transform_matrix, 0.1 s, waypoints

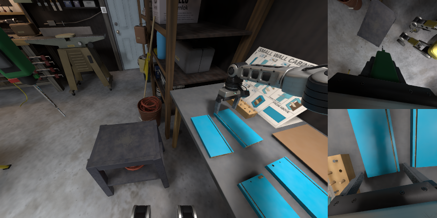R 553 -338 46, -17 -6 -98, -33 94 0, 110. L 361 326 383, 1 1 -100, -90 -43 -1, 42. Base. Head 0 44. Camera 123 0 463, 72 0 -70, 0 -100 0
right matrix: -0.930 -0.328 -0.168 0.553 -0.323 0.945 -0.059 -0.338 0.178 -0.001 -0.984 0.046; gripper: 0.110
left matrix: 0.431 -0.902 0.005 0.361 -0.902 -0.431 0.007 0.326 -0.004 -0.008 -1.000 0.383; gripper: 0.042
base: 0.000 0.000 0.000
head: 0.000 0.769

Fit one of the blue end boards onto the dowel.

right matrix: -0.929 -0.334 -0.160 0.553 -0.329 0.943 -0.060 -0.338 0.171 -0.003 -0.985 0.042
left matrix: 0.423 -0.906 0.006 0.359 -0.906 -0.423 0.007 0.326 -0.004 -0.009 -1.000 0.384; gripper: 0.032
head: -0.001 0.763
